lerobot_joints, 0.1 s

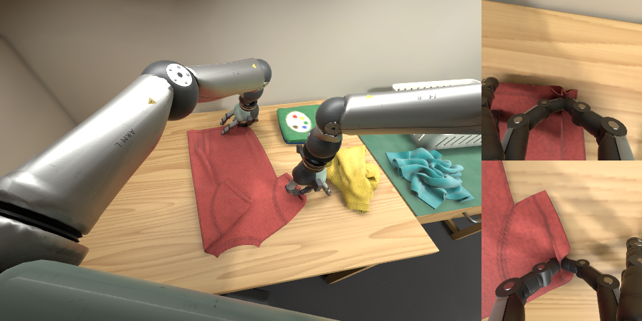R joints 102 25 -120 107 -63 4 -123, 483 -118 16, -1 0 -100, 39 -92 -1, 0, tips 0 -11 142, 23 88 141, 0 6 142, -23 88 141. L joints 92 -3 -129 39 -59 11 -107, 761 111 17, 31 14 -94, 39 -92 -1, 0, tips 0 10 142, 23 -85 141, 0 -2 142, -23 -90 139. Torso joints 660. Base. Head 10 52. Camera 128 12 600, 61 11 -79, 17 -99 0
{"right_j1.pos": 102.4, "right_j2.pos": 24.9, "right_j3.pos": -119.8, "right_j4.pos": 106.6, "right_j5.pos": -63.4, "right_j6.pos": 4.4, "right_j7.pos": -123.0, "right_grip.pos": 0, "right_thumb_x.pos": 0.0, "right_thumb_y.pos": -10.7, "right_thumb_z.pos": 141.8, "right_index_x.pos": 23.0, "right_index_y.pos": 87.7, "right_index_z.pos": 140.8, "right_middle_x.pos": 0.0, "right_middle_y.pos": 5.9, "right_middle_z.pos": 142.1, "right_ring_x.pos": -23.0, "right_ring_y.pos": 88.2, "right_ring_z.pos": 140.5, "left_j1.pos": 92.1, "left_j2.pos": -3.5, "left_j3.pos": -128.6, "left_j4.pos": 38.6, "left_j5.pos": -59.0, "left_j6.pos": 11.5, "left_j7.pos": -106.7, "left_grip.pos": 0, "left_thumb_x.pos": 0.0, "left_thumb_y.pos": 10.2, "left_thumb_z.pos": 142.3, "left_index_x.pos": 23.0, "left_index_y.pos": -85.4, "left_index_z.pos": 140.6, "left_middle_x.pos": 0.0, "left_middle_y.pos": -2.1, "left_middle_z.pos": 141.5, "left_ring_x.pos": -23.0, "left_ring_y.pos": -89.9, "left_ring_z.pos": 138.8, "t1.pos": 660.5, "forward.pos": 0.0, "left.pos": 0.0, "turn_left.pos": 0.0, "pan.pos": 9.9, "tilt.pos": 51.9}

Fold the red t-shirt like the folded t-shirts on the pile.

{"right_j1.pos": 102.0, "right_j2.pos": 24.3, "right_j3.pos": -119.8, "right_j4.pos": 106.4, "right_j5.pos": -63.4, "right_j6.pos": 4.3, "right_j7.pos": -122.7, "right_grip.pos": 0, "right_thumb_x.pos": 0.0, "right_thumb_y.pos": -3.1, "right_thumb_z.pos": 138.7, "right_index_x.pos": 23.0, "right_index_y.pos": 87.1, "right_index_z.pos": 141.2, "right_middle_x.pos": 0.0, "right_middle_y.pos": -5.7, "right_middle_z.pos": 137.3, "right_ring_x.pos": -23.0, "right_ring_y.pos": 86.7, "right_ring_z.pos": 141.0, "left_j1.pos": 91.7, "left_j2.pos": -3.5, "left_j3.pos": -128.9, "left_j4.pos": 38.3, "left_j5.pos": -59.0, "left_j6.pos": 11.3, "left_j7.pos": -106.6, "left_grip.pos": 0, "left_thumb_x.pos": 0.0, "left_thumb_y.pos": 0.8, "left_thumb_z.pos": 138.7, "left_index_x.pos": 23.0, "left_index_y.pos": -81.0, "left_index_z.pos": 143.6, "left_middle_x.pos": 0.0, "left_middle_y.pos": 7.8, "left_middle_z.pos": 137.1, "left_ring_x.pos": -23.0, "left_ring_y.pos": -83.1, "left_ring_z.pos": 142.8, "t1.pos": 659.8, "forward.pos": 0.0, "left.pos": 0.0, "turn_left.pos": 0.0, "pan.pos": 9.9, "tilt.pos": 51.9}
